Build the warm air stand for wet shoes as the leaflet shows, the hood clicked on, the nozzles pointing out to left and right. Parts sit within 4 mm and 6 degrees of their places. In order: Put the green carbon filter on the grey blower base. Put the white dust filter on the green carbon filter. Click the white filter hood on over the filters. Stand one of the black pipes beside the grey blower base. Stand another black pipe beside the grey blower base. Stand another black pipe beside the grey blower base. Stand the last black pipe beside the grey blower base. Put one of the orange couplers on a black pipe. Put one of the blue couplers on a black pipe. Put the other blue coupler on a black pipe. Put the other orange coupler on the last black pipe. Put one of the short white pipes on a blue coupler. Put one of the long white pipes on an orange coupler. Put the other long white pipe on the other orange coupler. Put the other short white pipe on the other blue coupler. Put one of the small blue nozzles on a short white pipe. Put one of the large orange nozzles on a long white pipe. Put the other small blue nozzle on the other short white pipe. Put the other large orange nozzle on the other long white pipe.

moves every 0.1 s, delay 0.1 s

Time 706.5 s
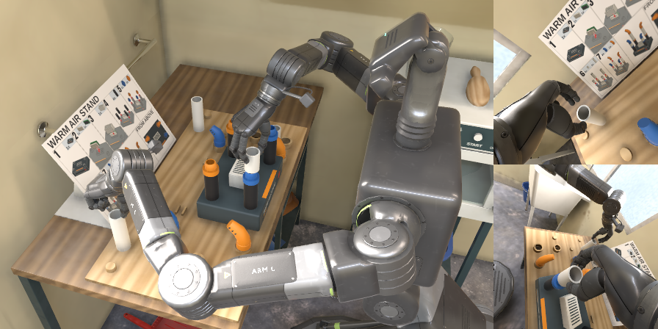C541 R501686477500600500418500443029t516526624i525570625m506569624r490543556l478542551e557659557 L417711454500600500588500452044t515482625i524423625m507424626r490460566l478461559e475675372

R499502501499500500500
R499504501498500499500
R500505500
R501505499500500500500
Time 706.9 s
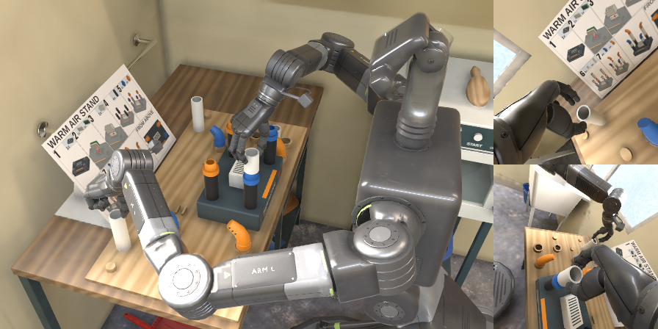C541 R500687477501600498418500443029t516526624i523571625m507568625r490543556l478542551e558660557 L417711454500600500588500452044t515482625i524423625m507424626r490460566l478461559e475675372

R501505499
R501505499
R501505499t503536485
R501505499
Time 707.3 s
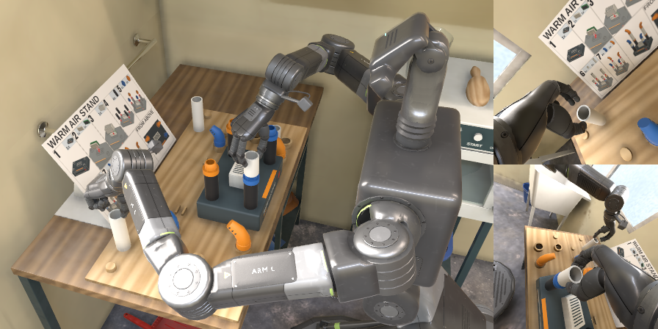C541 R500690477501600498418500443029t516526624i523571625m507568625r490543556l478542551e559661558 L417711454500600500588500452044t515482625i524423625m507424626r490460566l478461559e475675372

R501505499
R501505499
R501505499
R501504499
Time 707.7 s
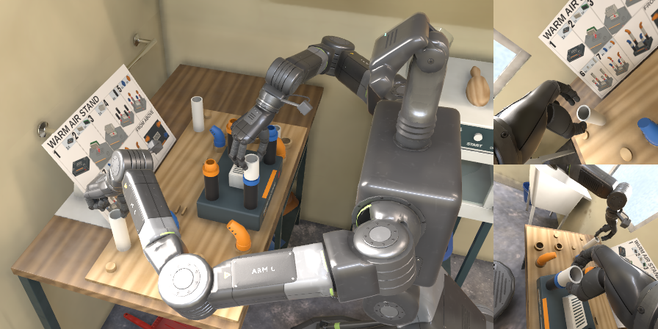C541 R501692477501600498418500443029t516526624i523571625m507569625r490543556l478542551e559663558 L417711454500600500588500453044t515482625i524423625m507424626r490460566l478461559e475675372

hold
Rt502535486i499479494
hold
hold
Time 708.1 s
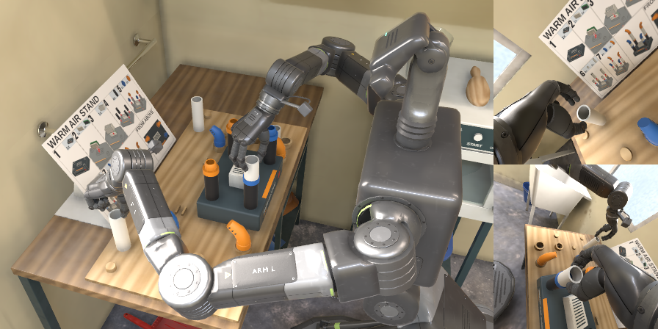C541 R501693477501600498418499443029t515526624i524570625m507569625r490543556l478542551e560663558 L417711454500600500588500453044t515482625i524423625m507424626r490460566l478461559e475675372

hold
R501500500t502521494i498489497m499491497
R501499500t501502500i500499500m500499500
Rt500499500i500501500m500501500
R500498499t500499500i500502500m500501500
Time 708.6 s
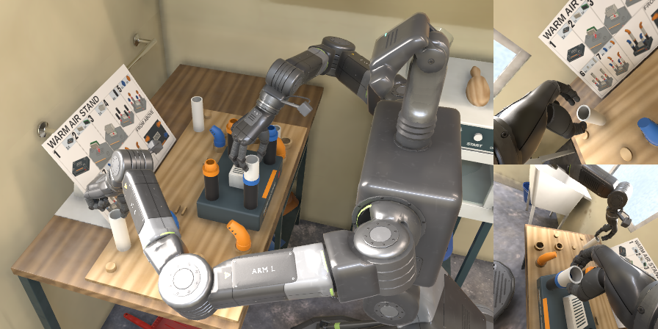C541 R501693477501600498418499443030t514525624i525570625m507569625r490543556l478542551e560663558 L417711454500600500588500453044t515482625i524423625m507424626r490460566l478461559e475675372

R501495499t500499500i500502500m500502500
R501490499t500498500i500502500m500502500
R501484499t500492500i500506500m500507500r500499502l500499501
R500480501t500494500i499505500m500505500r500498506l501498505
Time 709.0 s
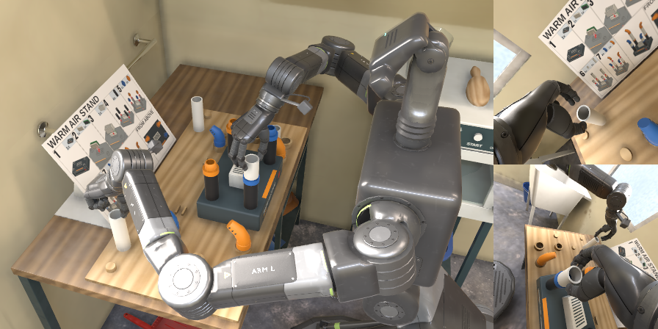C541 R501691478501600498418500443035t514522624i525573625m507572625r490543556l478542551e559662558 L417711454500600500588500452044t515482625i524423625m507424626r490460566l478461559e475675372

R497483509500502500500i499502500m500503500r500499504l500499503
R493488519500504500500t501500500i499499500r500497504l501499505
R488494531500508500500r500498504l500499504
R484498540501512500500
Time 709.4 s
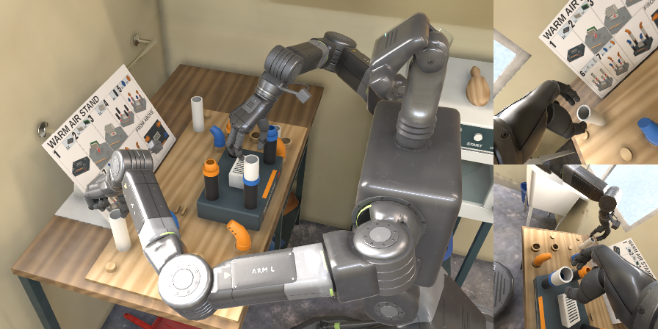C541 R499685481501600498416500445045t515517624i524577625m507577625r490541561l478540555e560660558 L417711454500600500588500452044t515482625i524423625m507424626r490460566l478461559e475675372

R482503545501515500500r500500502
R481506548501516500500r500500502l501500501
R480508550501517500500
R481508549501517500500r500501501
